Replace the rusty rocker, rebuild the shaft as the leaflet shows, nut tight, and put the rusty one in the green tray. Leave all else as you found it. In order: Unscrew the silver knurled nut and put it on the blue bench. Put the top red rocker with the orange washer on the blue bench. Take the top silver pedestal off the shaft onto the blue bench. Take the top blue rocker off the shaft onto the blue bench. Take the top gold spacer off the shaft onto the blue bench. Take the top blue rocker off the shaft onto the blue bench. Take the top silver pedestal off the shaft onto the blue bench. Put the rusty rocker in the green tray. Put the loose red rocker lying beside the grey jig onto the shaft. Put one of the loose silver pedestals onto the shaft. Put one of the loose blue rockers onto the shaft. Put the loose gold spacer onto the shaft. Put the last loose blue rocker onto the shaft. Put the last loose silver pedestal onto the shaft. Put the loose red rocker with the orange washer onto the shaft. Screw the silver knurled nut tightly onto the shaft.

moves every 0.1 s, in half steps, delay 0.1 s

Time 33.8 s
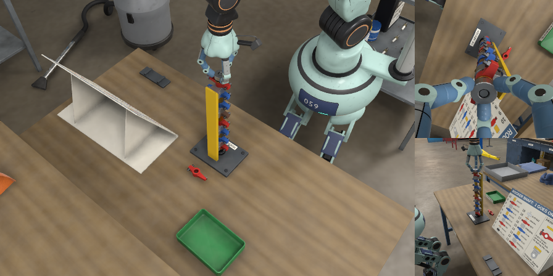C554 R504697454500600500441500420026t500479646i518511646m482510646e578621496

R500498500500390500500
R502500501500388500500
R502500501500388500500
R502498501500392500500
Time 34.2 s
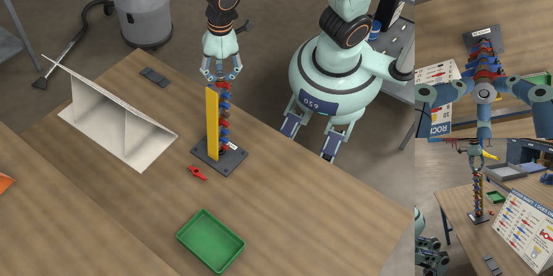C554 R504697454500600500519500402026t500479646i518511646m482510646e578621496

R502498501500390500500
R499500502500390500500
R499500502500392500500
R501498503500390500500
